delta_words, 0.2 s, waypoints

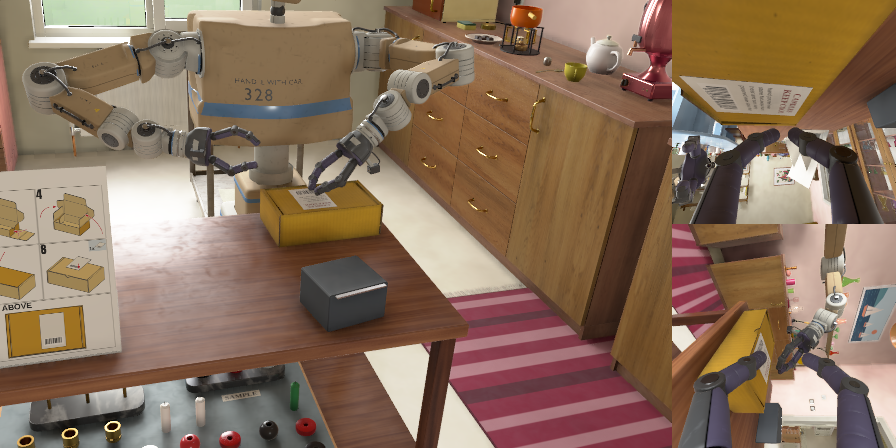R -154 553 1453, 100 8 1, 8 -99 -13, 40, tips 0 -28 146, 0 29 147. L -3 581 1349, -66 64 -39, 51 0 -86, 8, tips 0 13 145, 0 -12 146. Base. Camera 1497, 3 44 90, 100 -6 0

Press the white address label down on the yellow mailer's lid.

R right 1 tipaway 0 open 1t500500500i500500500 L right 33 up 22 away 21 tipaway 0 open 36t500518500i500482500 B500500500
